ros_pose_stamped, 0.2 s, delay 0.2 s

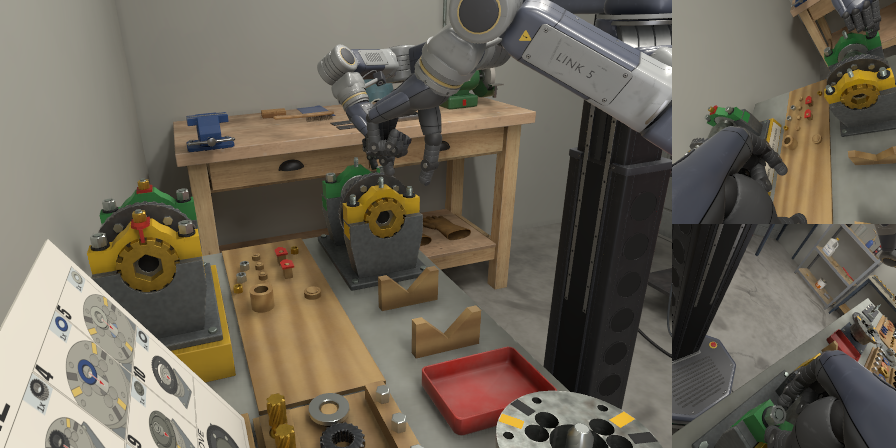R 323 -206 171, 0 0 -100, -40 92 0, 11, tips 15 28 125, 15 65 125, 6 44 74, -10 40 66, -22 39 59. L 441 200 289, 0 0 -100, -50 87 0, 27, tips 15 -17 124, 15 -76 125, 6 -43 74, -10 -40 66, -22 -39 60. Base. Camera 720 835 505, -25 -89 -39, -96 29 -5
right_pose: {position: {x: 0.3231, y: -0.2058, z: 0.1711}, orientation: {x: 0.202, y: -0.979, z: -0.001, w: 0.001}}
right_gripper: {position: 0.0111}
right_thumb: {thumb_x: 0.0154, thumb_y: 0.0284, thumb_z: 0.1247}
right_index: {index_x: 0.0151, index_y: 0.0653, index_z: 0.1255}
right_middle: {middle_x: 0.0065, middle_y: 0.0437, middle_z: 0.0743}
right_ring: {ring_x: -0.0101, ring_y: 0.0402, ring_z: 0.0659}
right_little: {little_x: -0.0216, little_y: 0.0388, little_z: 0.0593}
left_pose: {position: {x: 0.4406, y: 0.2003, z: 0.2886}, orientation: {x: -0.259, y: 0.966, z: 0.001, w: 0.002}}
left_gripper: {position: 0.0273}
left_thumb: {thumb_x: 0.0147, thumb_y: -0.0174, thumb_z: 0.1244}
left_index: {index_x: 0.0152, index_y: -0.0760, index_z: 0.1251}
left_middle: {middle_x: 0.0064, middle_y: -0.0434, middle_z: 0.0742}
left_ring: {ring_x: -0.0100, ring_y: -0.0400, ring_z: 0.0659}
left_little: {little_x: -0.0217, little_y: -0.0391, little_z: 0.0595}
base: {forward: 0.0000, left: 0.0000, turn_left: 0.000}

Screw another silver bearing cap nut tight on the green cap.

right_pose: {position: {x: 0.3216, y: -0.2060, z: 0.1714}, orientation: {x: 0.209, y: -0.978, z: -0.002, w: 0.001}}
right_gripper: {position: 0.0107}
right_thumb: {thumb_x: 0.0162, thumb_y: 0.0286, thumb_z: 0.1248}
right_index: {index_x: 0.0144, index_y: 0.0641, index_z: 0.1252}
right_middle: {middle_x: 0.0063, middle_y: 0.0437, middle_z: 0.0736}
right_ring: {ring_x: -0.0103, ring_y: 0.0399, ring_z: 0.0651}
right_little: {little_x: -0.0214, little_y: 0.0388, little_z: 0.0593}
left_pose: {position: {x: 0.4386, y: 0.2005, z: 0.2895}, orientation: {x: -0.259, y: 0.966, z: 0.001, w: 0.002}}
left_gripper: {position: 0.0272}
left_thumb: {thumb_x: 0.0148, thumb_y: -0.0172, thumb_z: 0.1244}
left_middle: {middle_x: 0.0064, middle_y: -0.0433, middle_z: 0.0739}
left_ring: {ring_x: -0.0095, ring_y: -0.0401, ring_z: 0.0660}
left_little: {little_x: -0.0214, little_y: -0.0391, little_z: 0.0593}
base: {forward: 0.0001, left: 0.0000, turn_left: 0.000}
